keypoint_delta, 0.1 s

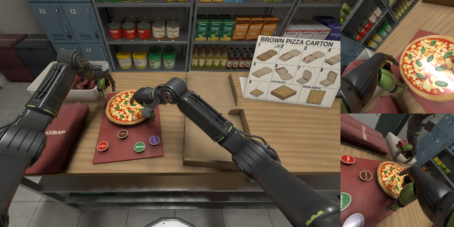R -115 478 433, -18 98 13, -80 -22 56, 72, tips 15 -12 123, 15 105 124, 6 44 74, -10 40 66, -21 39 60. L -286 483 543, 0 99 -14, -24 -13 -96, 42, tips 19 -7 125, 22 -84 125, 7 -44 74, -10 -41 66, -21 -39 60. Base. Head 0 49. Camera 577, 0 75 66, 100 0 0

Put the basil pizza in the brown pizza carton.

R471502515501502498497499506t500500500i500500500m500500500r500500500l500500500 L486503530506497494491501487t500499500i500499500m500500500l500500500 B500500500 E501499
